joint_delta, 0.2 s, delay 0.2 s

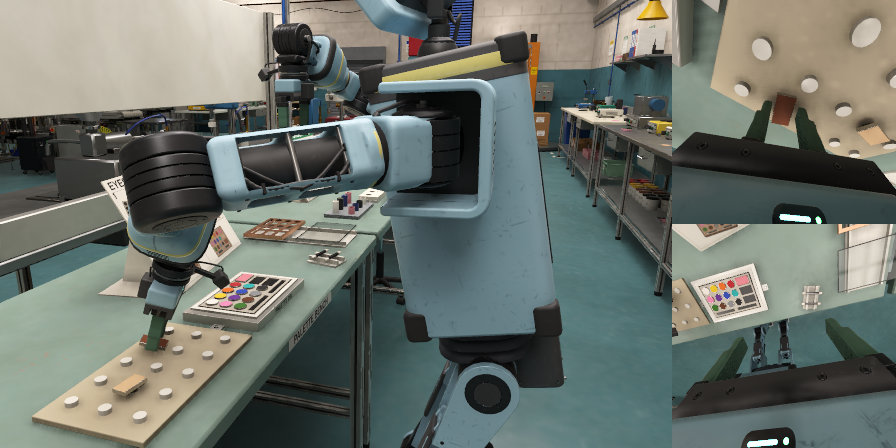R joints 109 40 -66 110 -74 115 -105, 389 -187 356, 0 0 -100, 0 -100 0, 110. L joints 100 50 -115 109 59 -61 -85, 476 267 33, 32 5 -95, -38 92 -8, 34. Torso joints 500. Base. Camera -89 964 467, 30 -92 -26, -95 -31 0

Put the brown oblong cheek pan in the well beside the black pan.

R500500500500500500500500 L500499500499501500500488 B500500500
